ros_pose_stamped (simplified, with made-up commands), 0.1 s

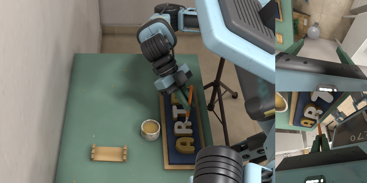R 332 -7 133, -51 51 -69, -72 -70 2, 9. L 395 477 330, 0 0 -100, 0 100 0, 110. Base. Camera 525 749 1016, -3 -68 -73, -100 2 2
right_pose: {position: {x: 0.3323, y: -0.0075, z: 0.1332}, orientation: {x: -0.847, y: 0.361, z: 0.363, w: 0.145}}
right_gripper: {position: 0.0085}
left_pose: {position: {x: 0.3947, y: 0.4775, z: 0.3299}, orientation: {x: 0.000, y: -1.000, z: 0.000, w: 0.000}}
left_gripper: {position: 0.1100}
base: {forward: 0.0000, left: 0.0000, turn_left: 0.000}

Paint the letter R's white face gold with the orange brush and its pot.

right_pose: {position: {x: 0.3414, y: 0.0017, z: 0.1323}, orientation: {x: -0.847, y: 0.361, z: 0.361, w: 0.146}}
right_gripper: {position: 0.0000}
left_pose: {position: {x: 0.3949, y: 0.4775, z: 0.3299}, orientation: {x: 0.000, y: -1.000, z: 0.000, w: 0.000}}
base: {forward: -0.0002, left: 0.0002, turn_left: 0.000}
